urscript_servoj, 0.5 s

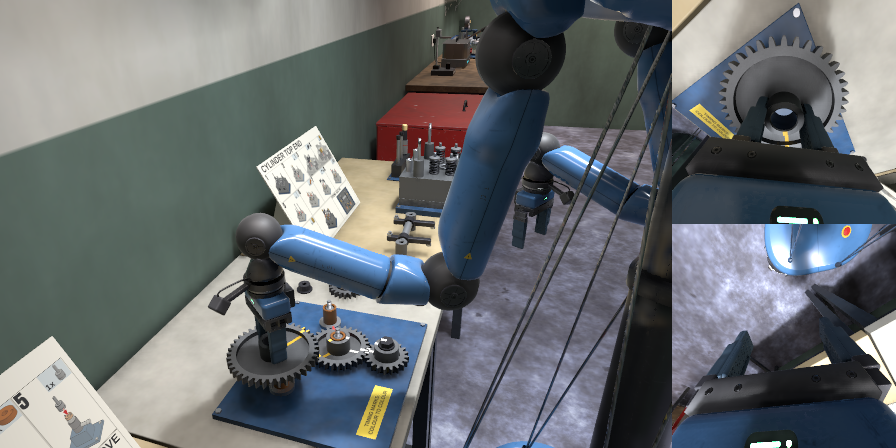R joints 0 -29 138 0 -109 0, 252 -214 108, 0 0 -100, 0 100 0, 94. L joints 47 6 107 0 -113 -148, 340 495 106, 0 0 -100, 98 -19 0, 46. Torso joints 756. Base. Camera -303 866 697, 70 -57 -43, -65 -76 -4
servoj([-0.0065, -0.5006, 2.4006, -0.0002, -1.9003, 0.0064]) # right
rq_move(0) # right
servoj([0.8220, 0.1020, 1.8633, 0.0013, -1.9672, -2.5877]) # left
rq_move(129) # left
set_torso([0.756])
set_base([0.000, 0.000, 0.0000])

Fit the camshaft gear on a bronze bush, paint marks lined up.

servoj([0.0005, -0.5036, 2.4006, 0.0011, -1.8965, -0.0001]) # right
servoj([0.8250, 0.0731, 1.8990, 0.0010, -1.9751, -2.6844]) # left
rq_move(182) # left
